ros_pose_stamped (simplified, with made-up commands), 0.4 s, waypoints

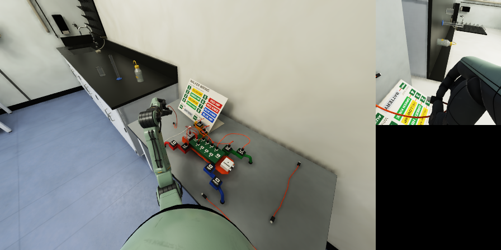R 732 119 276, 65 -59 -48, 70 71 8, 1, tips 22 40 129, 24 67 131, 8 54 76, -13 52 67. Base. Head 0 44. Camera 112 0 736, 72 0 -69, 0 -100 0
pose: {position: {x: 0.7317, y: 0.1190, z: 0.2759}, orientation: {x: 0.349, y: 0.788, z: -0.160, w: 0.482}}
gripper: {position: 0.0010}
thumb: {thumb_x: 0.0221, thumb_y: 0.0405, thumb_z: 0.1285}
index: {index_x: 0.0245, index_y: 0.0674, index_z: 0.1310}
middle: {middle_x: 0.0083, middle_y: 0.0539, middle_z: 0.0760}
ring: {ring_x: -0.0134, ring_y: 0.0519, ring_z: 0.0674}
base: {forward: 0.0000, left: 0.0000, turn_left: 0.000}
head: {pan: 0.000, tilt: 0.767}

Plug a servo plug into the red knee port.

pose: {position: {x: 0.6668, y: 0.0986, z: 0.2033}, orientation: {x: 0.352, y: 0.788, z: -0.164, w: 0.479}}
gripper: {position: 0.0000}
thumb: {thumb_x: 0.0231, thumb_y: 0.0484, thumb_z: 0.1254}
index: {index_x: 0.0258, index_y: 0.0594, index_z: 0.1269}
middle: {middle_x: 0.0083, middle_y: 0.0539, middle_z: 0.0766}
ring: {ring_x: -0.0133, ring_y: 0.0515, ring_z: 0.0680}
